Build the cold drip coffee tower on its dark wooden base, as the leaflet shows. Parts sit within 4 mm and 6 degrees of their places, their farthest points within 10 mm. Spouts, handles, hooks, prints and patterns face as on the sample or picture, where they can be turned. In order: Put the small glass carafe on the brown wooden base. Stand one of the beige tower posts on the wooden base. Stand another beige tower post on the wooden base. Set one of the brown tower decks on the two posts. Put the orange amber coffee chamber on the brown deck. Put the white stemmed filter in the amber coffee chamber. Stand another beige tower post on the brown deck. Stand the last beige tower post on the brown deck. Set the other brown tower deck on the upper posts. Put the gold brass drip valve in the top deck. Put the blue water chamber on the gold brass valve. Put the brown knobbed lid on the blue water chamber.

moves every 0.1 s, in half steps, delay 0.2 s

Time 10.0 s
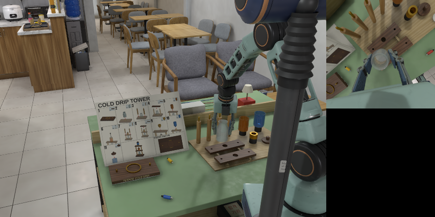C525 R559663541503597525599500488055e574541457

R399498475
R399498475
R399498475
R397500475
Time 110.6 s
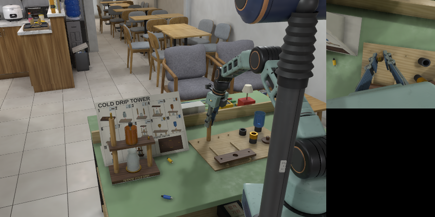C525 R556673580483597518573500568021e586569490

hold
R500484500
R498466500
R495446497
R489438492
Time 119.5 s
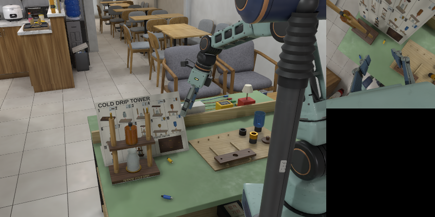C525 R528630527468594507531504595076e588533449

R588560520501470504500
R586560518501472504500
R584560517501472504500
R582560517503472505500
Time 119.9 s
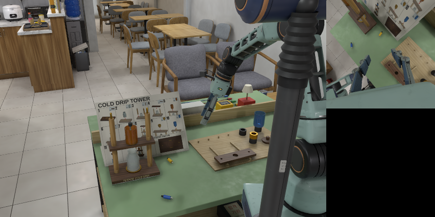C525 R547643531463593500510504599076e595536457

R582562519503474505500
R582566517502474502500
R580566516502474502500
R576570516501474504500
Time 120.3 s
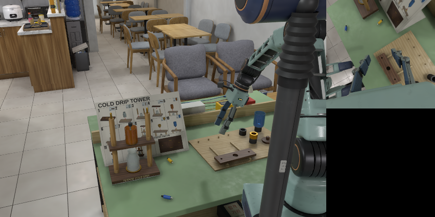C525 R565656535460591493489502599076e604543468

R574572515501474504500
R564574515502478502500
R553570511502482502500
R533556507502488502500
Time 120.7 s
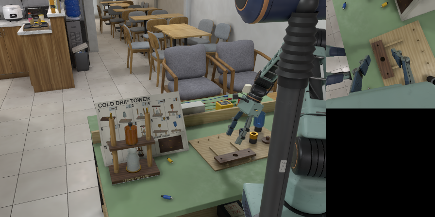C525 R581672538459590486470501595076e614555479

R516538503502494500500
R504518501
hold
hold
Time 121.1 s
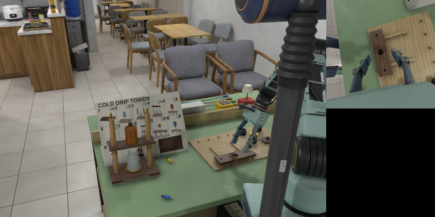C525 R586681539458589484464500593076e618561484

hold
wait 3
R495516497
R489532494
R484544491500500498500e489516516
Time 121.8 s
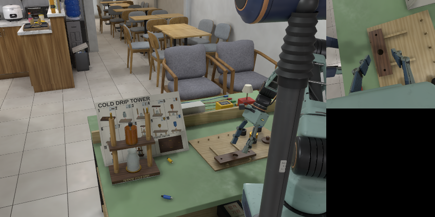C525 R586681539459590485465500594076e617562484

R482544490e487516516
R485536493e491516513
R491526496
R494512499
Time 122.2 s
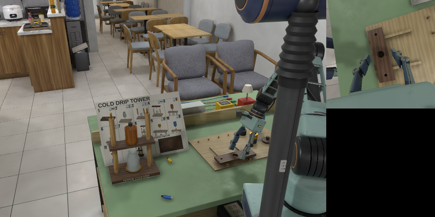C525 R582691537459590484465500593076e616565488

hold
hold
R500500498500500500469
hold
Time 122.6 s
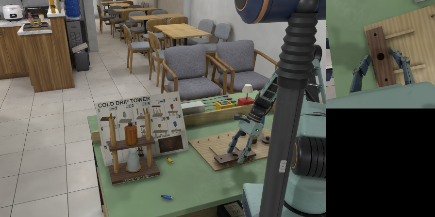C525 R581693537459590485465500594076e615566488

R500500500
hold
hold
hold
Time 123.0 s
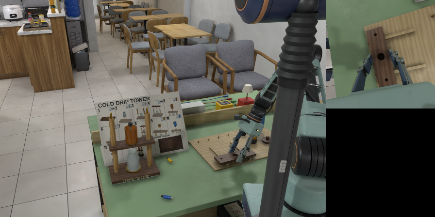C525 R581693537459590485465500594055e615566488

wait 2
R500484500
R500464500
R496442499
R492426498
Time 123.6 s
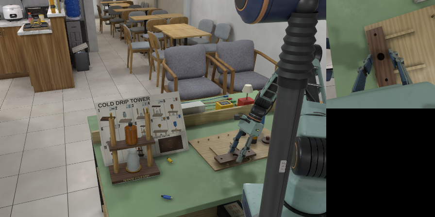C525 R581691537459590485465500594055e615564487

R482412498
R470404496
R456404493
R447408491
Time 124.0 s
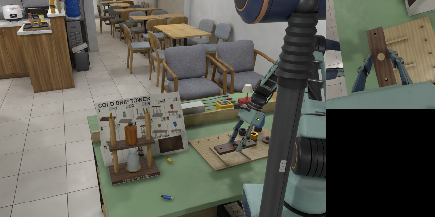C525 R578673536460590485465500594055e612553478

R437412489
R431418488500502502500
R427422489
R423426488
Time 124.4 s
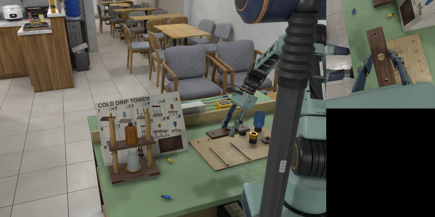C525 R566654534460590485465500594055e606545469

R419430487498502500500
R419434486
R417436487
R415440487
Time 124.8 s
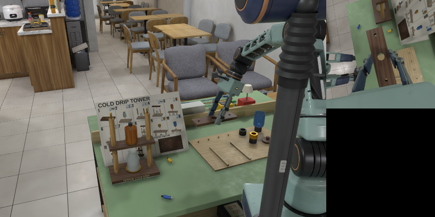C525 R549638531460590485466501594055e599540464

R409442485500502502500
R409446485
R407450485502502500500e461498492
R405452485
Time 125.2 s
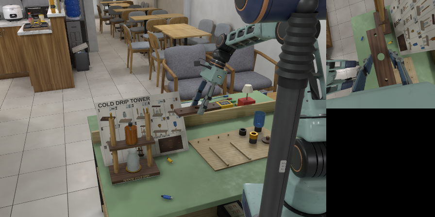C525 R530624528460590485467501594055e593539461

R403454484500502502500
R403458484500502502500
R401464484
R397466483500502502500
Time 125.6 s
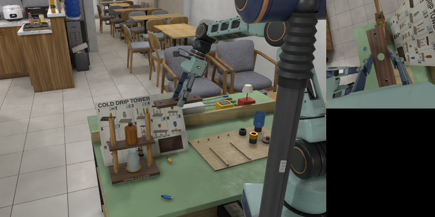C525 R509614525460590486468500595055e583541462

R397472485
R397478483502502502500
R395490483502502500500
R399504483
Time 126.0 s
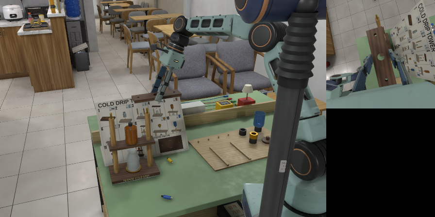C525 R487607521460590486469501595055e571547465

R417528487500502502500
R444546493
R472544496
R490536500
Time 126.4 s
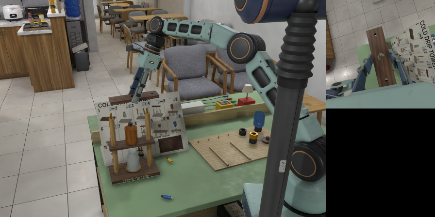C525 R467610518460591487470501596055e559556468

R498520500
hold
hold
hold
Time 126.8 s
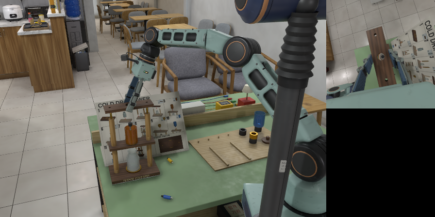C525 R464617517459590487471500596055e559556469

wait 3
R500502500
R500506500
R502510500
R502512502
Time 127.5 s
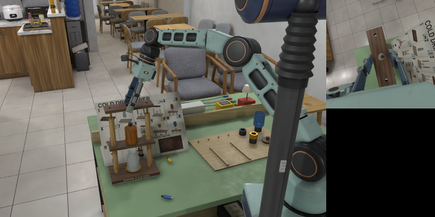C525 R464617517459590487471500596055e559556469

R500510502
R500510500
R500510498
R500510500
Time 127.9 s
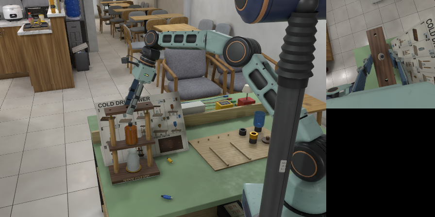C525 R464620518459590487471500596055e559557469

R500514500
R498520500
R498516500
R500512500
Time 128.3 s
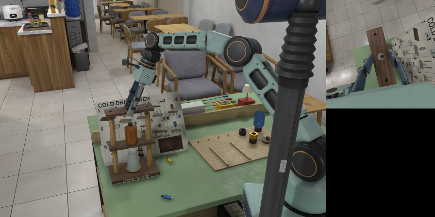C525 R464622518459590487471500596055e559557469

R500510500
R500512500
R500514500
R500518500
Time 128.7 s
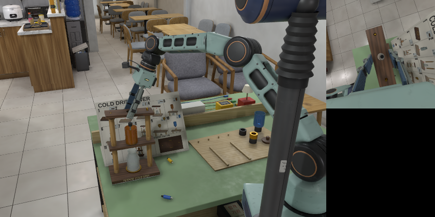C525 R464624518458590487471500596055e560557470

R500524500
R500528500
R500530500
R500530500
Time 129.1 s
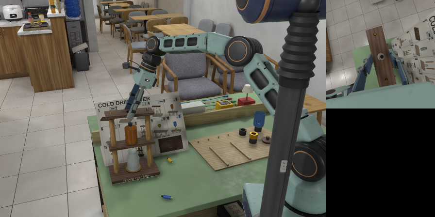C525 R464625518458590488471499596055e560556470

R500530500
R500526500
hold
hold
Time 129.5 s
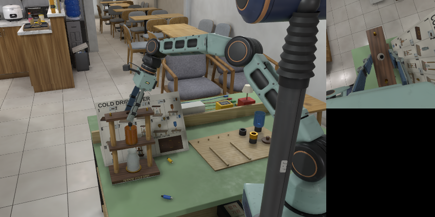C525 R464627518457590488471499596056e560557470

hold
R500512500
R500504500
hold
hold
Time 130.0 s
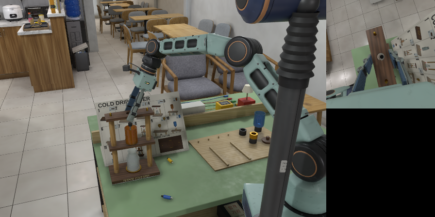C525 R464627518458590488471500596055e560557470

hold
hold
hold
R500500500500500500500
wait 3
R500500500500500500517
hold
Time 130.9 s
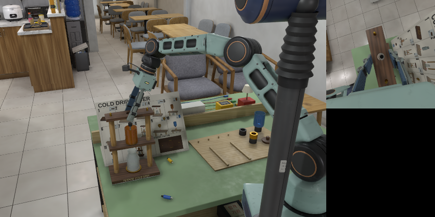C525 R464627518458590488471500596055e560557470

hold
hold
hold
hold
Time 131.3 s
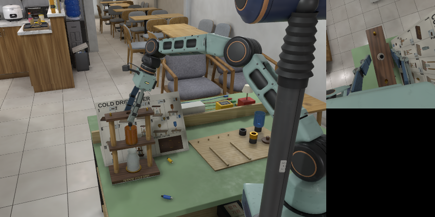C525 R464627518458590488471500596072e560557470

R508486502
R515470505500500498500
R525448507
R534434511500502500496
R552440515
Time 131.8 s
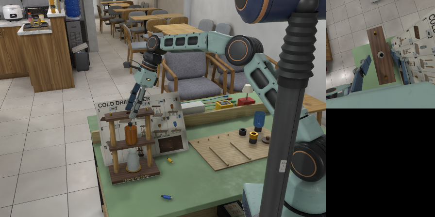C525 R467621518459590488471500596072e561555469

R567456522500504500500
R584480529498506500500
R596496532498508500500
R601508535500508500500
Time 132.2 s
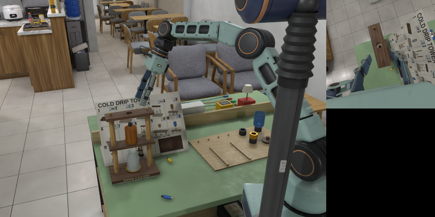C525 R481611523458590489474500597068e571548467

R599514535500506500500
R599520535500508498500
R601524535500508498500
R599526535500508500500
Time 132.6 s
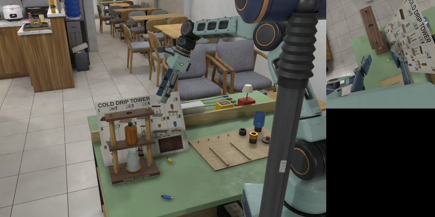C525 R503614531457590492480500598068e583543465

R599530535498508500500
R595530534498508498500
R595532534500508498500
R597534534500508500500
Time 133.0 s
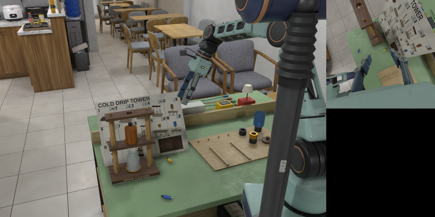C525 R525620538457590494486500599068e592541464

R595534534500508500500
R595536534500508498500
R595538534500508498500
R594540531500508500500e525512517
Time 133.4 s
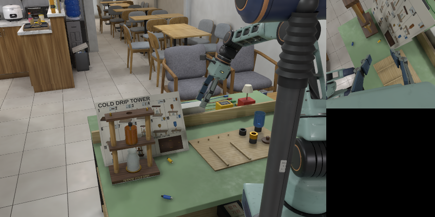C525 R546627546456590497492500600068e599542466

R593542533500508500500
R591542533500508498500
R593544533500508498500
R591544533500508500500
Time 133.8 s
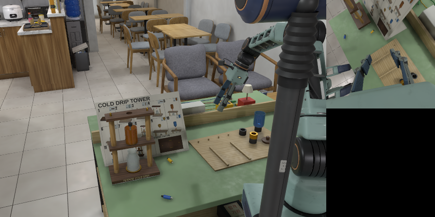C525 R566636553456590499498500600068e606546471

R591544533500508500500
R589548533500508500500
R587550532502508498500
R589552533502508498500
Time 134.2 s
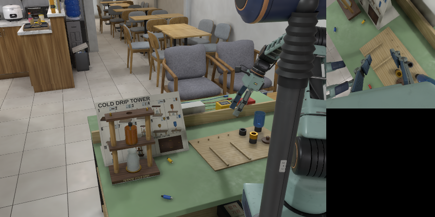C525 R586646560456590501504500600068e614553477

R587554532500508500500
R583558531500508500500
R579562531500508498500
R570566529500508498500
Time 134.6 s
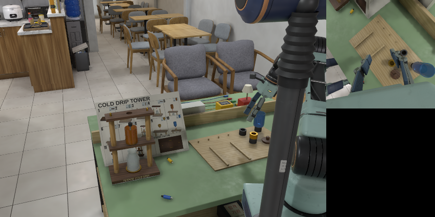C525 R605658567456590504510500600068e623563484

R556566526502506500500
R537556518502504500500
R515538507
R502518502
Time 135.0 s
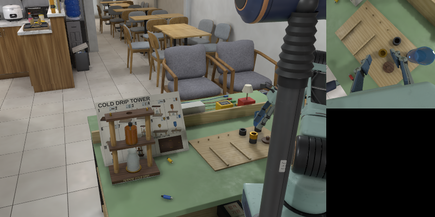C525 R618672572456590506514500599068e629575490

R500506500
hold
hold
hold
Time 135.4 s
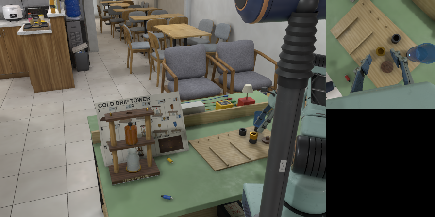C525 R618674573456590506514500599068e630577490

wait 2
R494516501
R485532503
R479540504
R479540504
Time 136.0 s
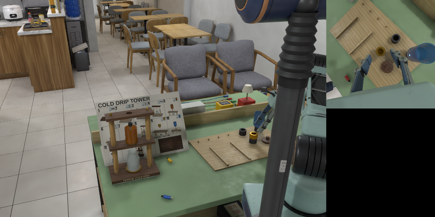C525 R617677573457590506514500599068e629578491

R484536501
R489526502
R494512501
hold
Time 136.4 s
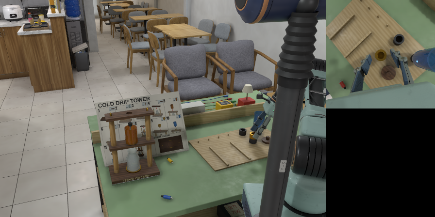C525 R613685574456590506514500599068e628582493

hold
R502500500500500498462
hold
R500500500
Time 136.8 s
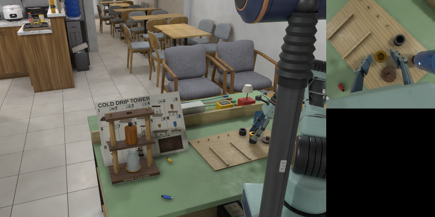C525 R613686574457590506514500599068e628582493

hold
hold
hold
hold
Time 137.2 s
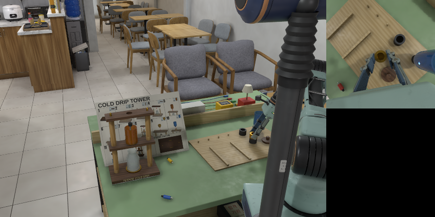C525 R613686574457590507514499599039e628582493

hold
R500484500
R500466500
R500448500e489474492
R496438499e486468489
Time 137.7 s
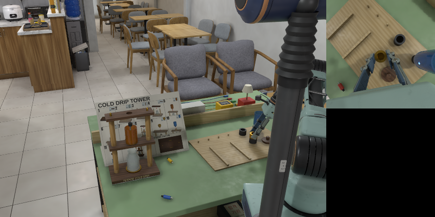C525 R613684574457590507514499599039e628580492

R483432494
R466426487500498502500
R447424481500494502500
R433428476498492500500
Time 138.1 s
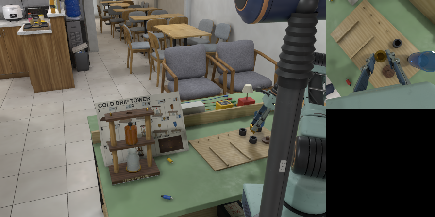C525 R610670573457590507514499599039e624570488

R424434472498492500500
R421438469500494500500
R421442469500492500500
R417444469500492502500
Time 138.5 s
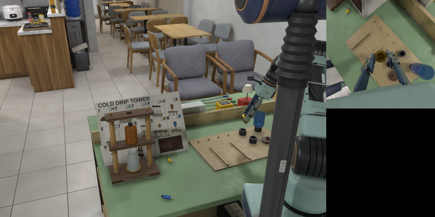C525 R595655567457590504509500600039e617558482

R415450468498492502500
R415450466498492500500
R413450468500492500500
R413452468500492500500
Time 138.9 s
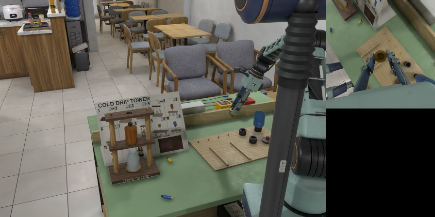C525 R577643560457590501503500600039e609550476

R415456468500492500500
R413458468500492502500
R409456467500492502500
R411456465500492500500
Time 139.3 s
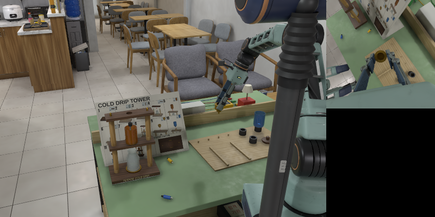C525 R558633553457590499497500600039e602545470

R409458465500490500500
R409460467500490502500
R409460467500492502500
R409462467500492502500
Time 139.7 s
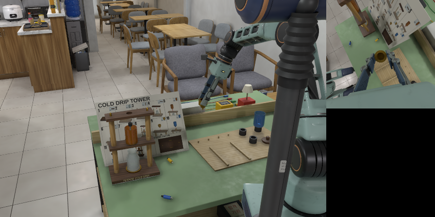C525 R538624545457590496491500600039e595543467

R409464465500492500500e459498492
R407466465500492500500
R405466464500492502500
R409468467500492502500
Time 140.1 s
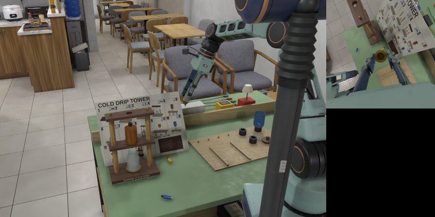C525 R518616538458590494484500599039e586542465

R407470467500492500500
R403472464500492500500
R403474464502492502500
R407478465502490502500
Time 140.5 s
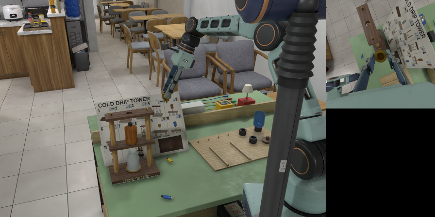C525 R497609530459591491478500598039e577546466

R405484464500490502500
R405492466500492502500
R416506471500494500500
R436518475500494502500
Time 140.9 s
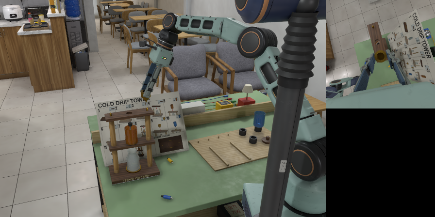C525 R476605522459590488471500596039e564553469

R464528486
R487528495
R498518500500500500500
hold
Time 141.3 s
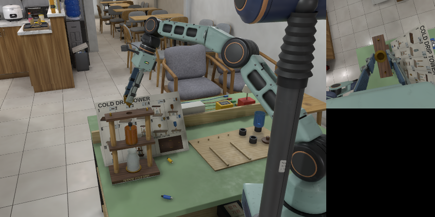C525 R464610518459590487468500595039e558557469

hold
hold
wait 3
R500502498
R500506498
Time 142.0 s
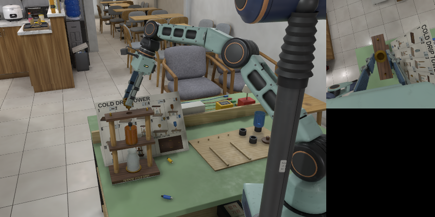C525 R464611518459590487468500595039e558558469

R500510498
R502510500
R502510500
R500510500
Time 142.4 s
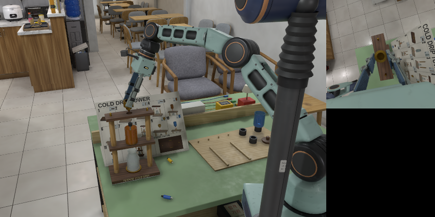C525 R464613518459590487468500595039e558557469

R500510500
R500510500
R500510500
R500510500
